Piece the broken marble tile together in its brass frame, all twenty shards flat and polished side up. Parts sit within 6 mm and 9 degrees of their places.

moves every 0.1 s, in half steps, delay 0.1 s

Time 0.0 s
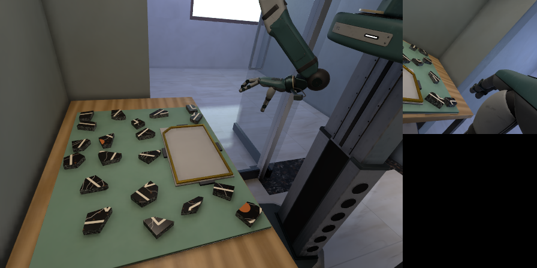C534 R559586447457588519423453544096t515488623i521606624m504606625e550490456

hold
B500500497
B500500490
B500500479
B500500468
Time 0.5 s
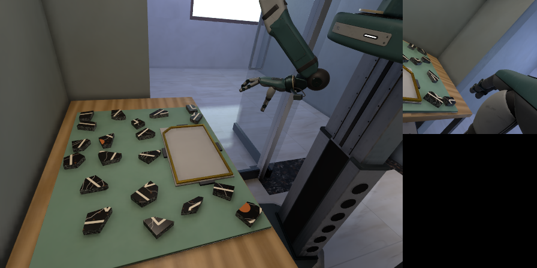C534 R560586449458588520425453546096t515488623i521606624m504606625e551490459

B500500458
B500500450
B500500443
R501500502 B500500436
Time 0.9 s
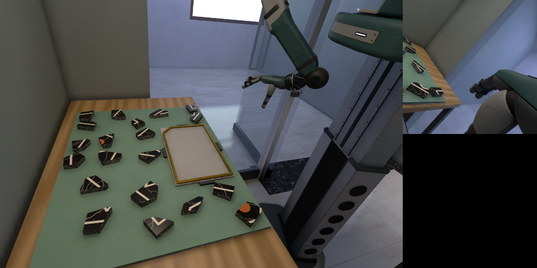C534 R566586460461588526432453557096t515488623i521606624m504606625e558490471

B500500430
B500500425
R500500500500500500500 B500500421
B500500419
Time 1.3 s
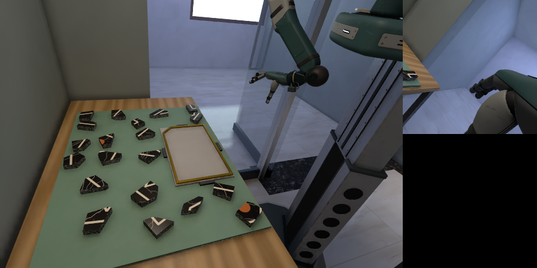C534 R575586474467588533444453569096t515488623i521606624m504606625e568490484

B500500419
B500500420
B500500423
B500500426
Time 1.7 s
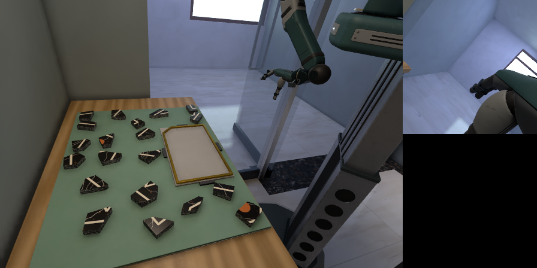C534 R590586487476588540463454580096t515488623i521606624m504606625e585490499

B500500431
B500500437
B500500445
B500500453
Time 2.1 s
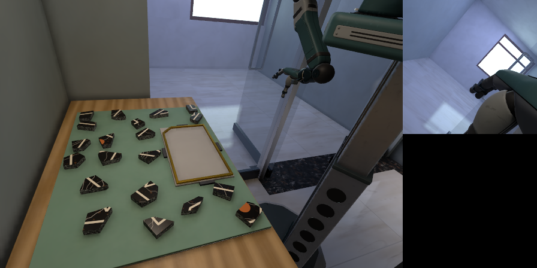C534 R606586497486588544481454586096t515488623i521606624m504606625e607490510

B500500462
B500500472
B500500482
R498500500
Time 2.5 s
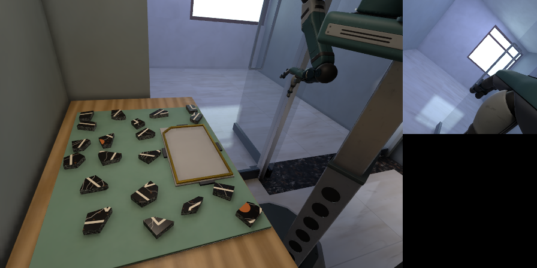C534 R613586499489588545489454588096t515488623i521606624m504606625e614490513

B507500503
R498500500500500500500 B521500513
B537501521
B549501528
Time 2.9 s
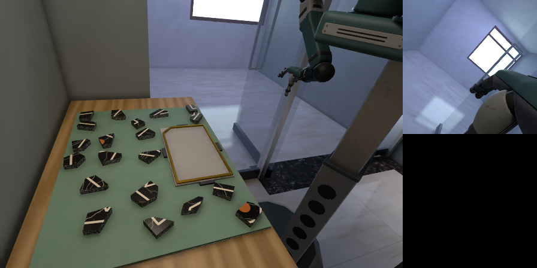C534 R608586502488588546487453587096t515488623i521606624m504606625e612490515

B555502531
B556502532
B551501528
B541501521
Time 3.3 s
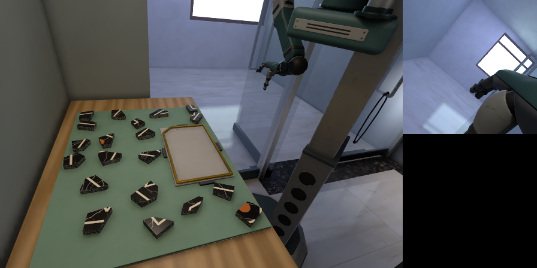C534 R584586516484588544479454586096t515488623i521606624m504606625e587490528

B527501516
B512500508
B502500508
B498500521
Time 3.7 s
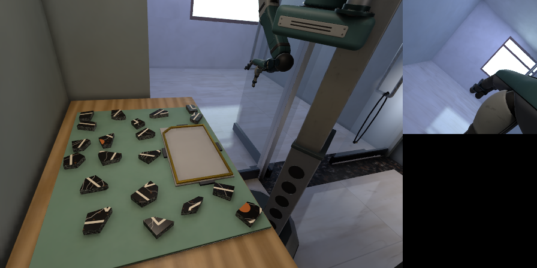C534 R573587521483589543476454585096t515488623i521606624m504606625e573490535

B499500539
B500500554
B501500564
B500500569
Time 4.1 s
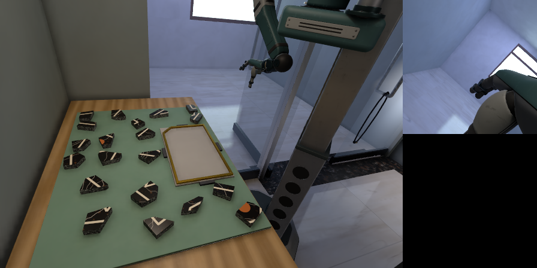C534 R564586516477588541465454581096t515488623i521606624m504606625e564490530

R500498498 B500500571
B500500570
R498500500500500500500 B500500564
B500500553
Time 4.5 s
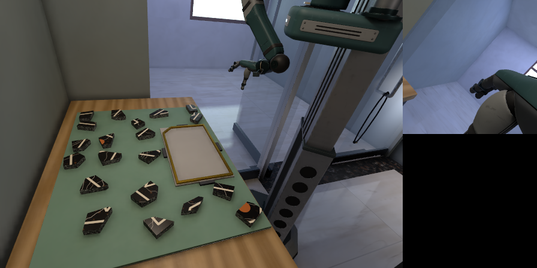C534 R549586503468588534447454571096t515488623i521606624m504606625e544490515

B500500540
R502500500 B500500525
B500500510
R501500502
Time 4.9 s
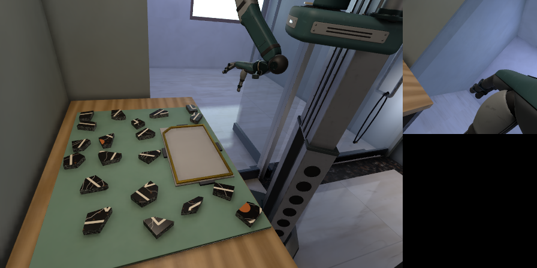C534 R545586497466588532442453566096t515488623i521606624m504606625e539490510

hold
R500500500
hold
hold
hold
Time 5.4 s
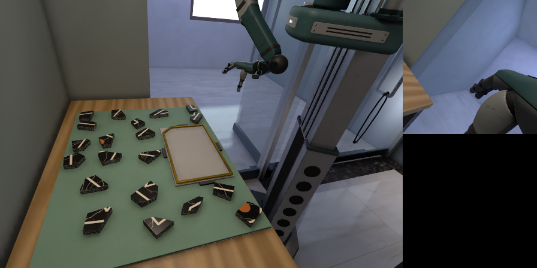C534 R545586497466588532442454567096t515488623i521606624m504606625e539490510

Rm500498500
Ri498500500m500481499
Ri496500500m500456485
Ri495500500m501444462
Rm502457456
Ri498500500m502480467
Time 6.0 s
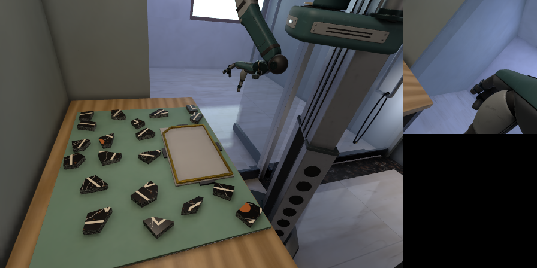C534 R545586497466588532442454567081t515488623i518606624m504563611e539490510

hold
Rm501498493
Rm500500495
R485502492500492498500
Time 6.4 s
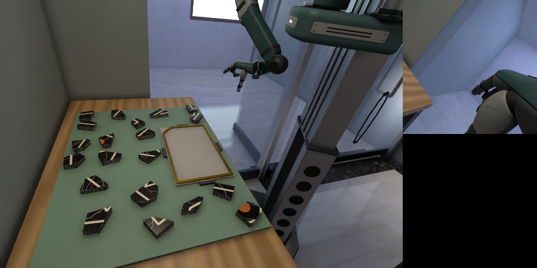C534 R545586497466588532442454567071t515488623i516605624m506543578e539490510

R459504482499480494500
R432506465500468490500
R412508448503456486500
R402506429504450484500
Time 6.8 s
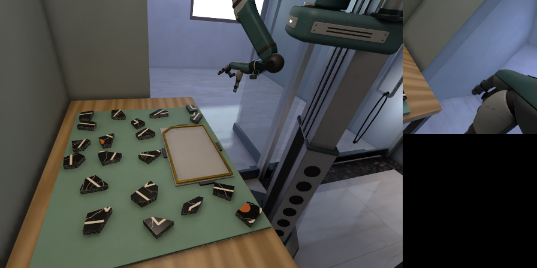C534 R537587494466590527431456558072t515488623i516605624m506544574e531486503

R401502415504448484500
R410498404503450486500
R420496397505450487500
R428494388507450487500
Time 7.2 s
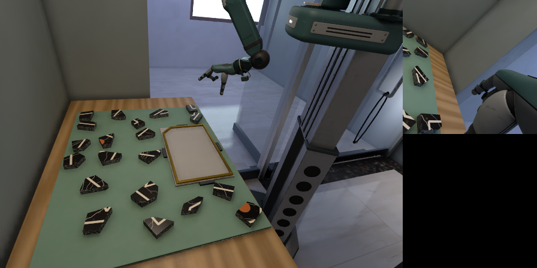C534 R517588476468593518411464527072t515488623i516605624m506544574e517474479

R438492380507452487500
R450488375507452489500
R461486371507454489500
R471484370509454490500
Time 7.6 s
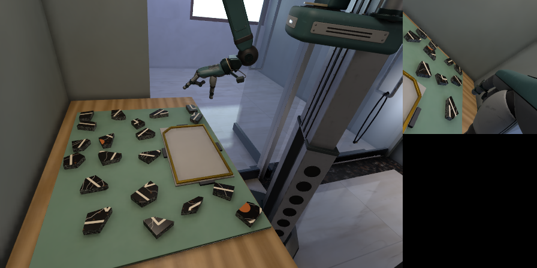C534 R502587448471595512405473486072t515488623i516605624m506544574e513459447

R480482368508454492500
R493480367508456492500
R503480365508456492500
R515478368510456494500
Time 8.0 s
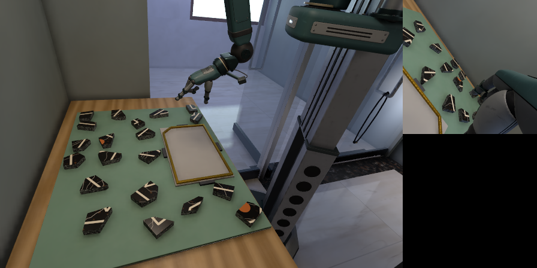C534 R499583421474596510413481454072t515488623i516605624m506544574e520449425

R525476370509458496500
R535474371509458496500
R545474373509458496500
R554472377509460496500
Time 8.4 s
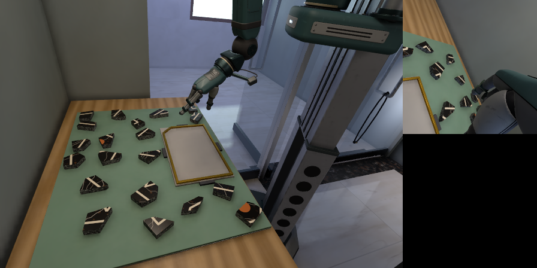C534 R503578397474596509429488430072t515488623i516605624m506544574e528442411

R561470383509460496500
R568468389509460496500
R574470396509462498500
R570472414506466499500
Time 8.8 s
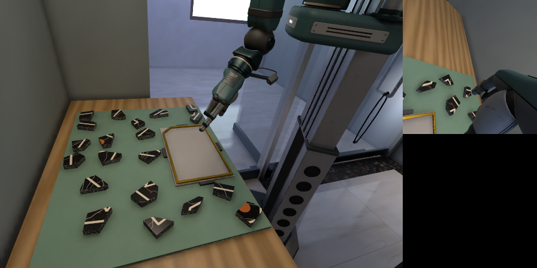C534 R515572372474596509453495412072t515488623i516605624m506544574e543434399

R559478434506474499500
R541486458504484499500
hold
hold
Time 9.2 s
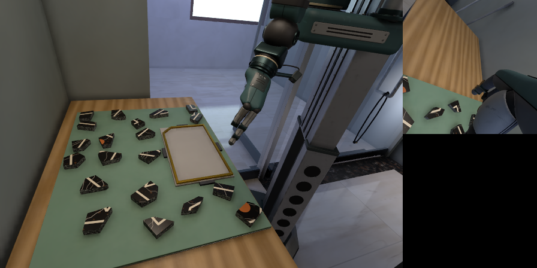C534 R527567358472596508472500404072t515488623i516605624m506544574e554429393

R502500499
hold
R502500500500500500500
R500502500
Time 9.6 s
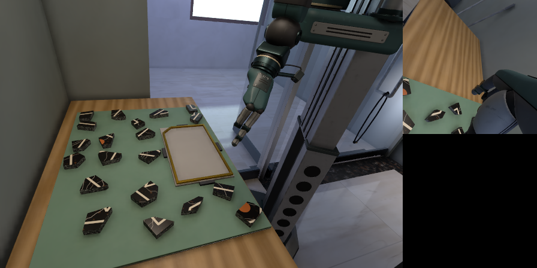C534 R527567358472596508472500404072t515488623i516605624m506544574e554428393

R500508500e500508500
R500518500e500518500
R500530500e500530500
R500540500e498540500
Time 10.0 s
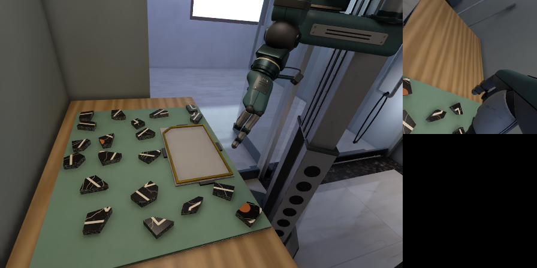C534 R527569358472596508472500404072t515488623i516605624m506544574e554431392

R500550502e497548497
R500550502e497550497
R500546500e498546500
R500540500e500542500
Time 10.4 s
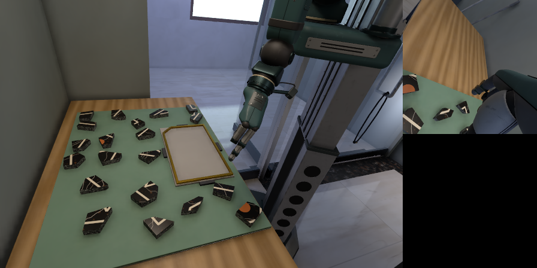C534 R527581358472596508472500404072t515488623i516605624m506544574e554443392

R500540500e500540500
R500540500e500542500
R500540500e502540500
R500542500e500542500
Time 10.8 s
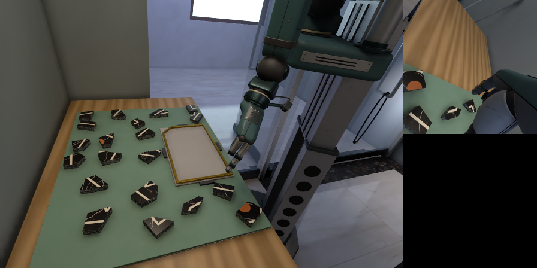C534 R527589358472596508472500404072t515488623i516605624m506544574e554450392

R500540500e500540500
R500538500e500538500
R500538500e500538500
R500538500e500540500
